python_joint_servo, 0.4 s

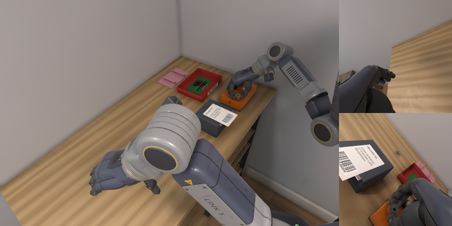R joints 10 -2 46 108 30 -84 -51, 332 -413 74, -1 0 -100, 100 -4 -1, 18, tips 14 31 124, 24 64 125, 6 65 125, -10 40 62, -21 40 57. L joints -4 42 -3 99 -2 -104 6, 552 155 277, 0 0 -100, -100 0 0, 96, tips 15 12 123, 21 -106 124, 4 -106 125, -13 -107 122, -28 -104 102. Torso joints 697. Base. Camera 377 324 697, 25 -66 -71, -96 -27 -9
right.servo_j([0.171, -0.035, 0.808, 1.882, 0.527, -1.460, -0.883])
right.gripper.move(0.018)
right.move_thumb(0.014, 0.031, 0.124)
right.move_index(0.024, 0.064, 0.125)
right.move_middle(0.006, 0.065, 0.125)
right.move_ring(-0.010, 0.040, 0.062)
right.move_little(-0.021, 0.040, 0.057)
left.servo_j([-0.067, 0.729, -0.059, 1.727, -0.037, -1.814, 0.104])
left.gripper.move(0.096)
left.move_thumb(0.015, 0.012, 0.123)
left.move_index(0.021, -0.106, 0.124)
left.move_middle(0.004, -0.106, 0.125)
left.move_ring(-0.013, -0.107, 0.122)
left.move_little(-0.028, -0.104, 0.102)
torso.move(0.697)
base.move(0.000, 0.000, 0.000)

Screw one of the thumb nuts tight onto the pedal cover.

right.servo_j([0.112, -0.219, 0.505, 2.014, -0.004, -1.193, 0.182])
right.gripper.move(0.001)
right.move_thumb(0.018, 0.045, 0.119)
right.move_index(0.022, 0.055, 0.123)
right.move_middle(0.006, 0.059, 0.122)
right.move_ring(-0.010, 0.040, 0.058)
right.move_little(-0.021, 0.040, 0.054)
left.servo_j([-0.067, 0.729, -0.059, 1.724, -0.036, -1.811, 0.104])
